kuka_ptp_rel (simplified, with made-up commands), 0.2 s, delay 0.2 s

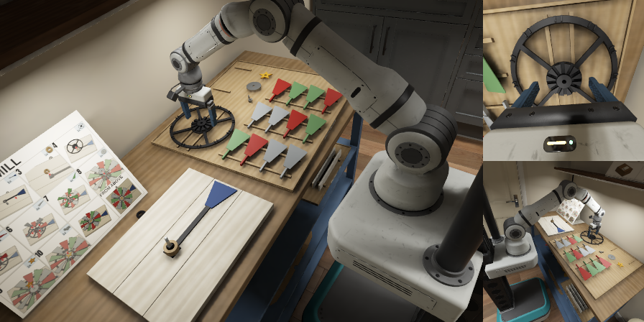R joints -2 52 72 1 56 84, 727 27 51, 0 1 -100, 99 13 0, 100. Torso joints 512. Base. Camera -30 615 744, 51 -50 -70, -78 -61 -13

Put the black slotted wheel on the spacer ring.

PTP_REL {A1 0.01, A2 0.61, A3 -0.08, A4 0.01, A5 -0.51, A6 -0.02}
